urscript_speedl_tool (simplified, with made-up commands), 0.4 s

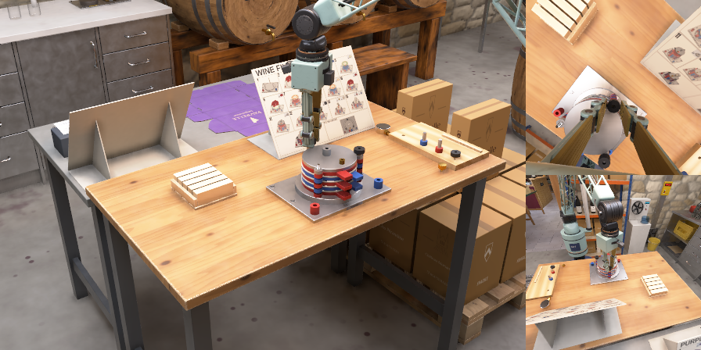R 125 773 1627, 0 100 0, 41 0 91, 35. Camera 899, -1 48 88, 100 2 0

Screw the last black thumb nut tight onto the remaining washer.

speedl(in_tool([0.000, -0.001, -0.033, 0.00, 0.00, 0.00]), a=5)
rq_move(189)
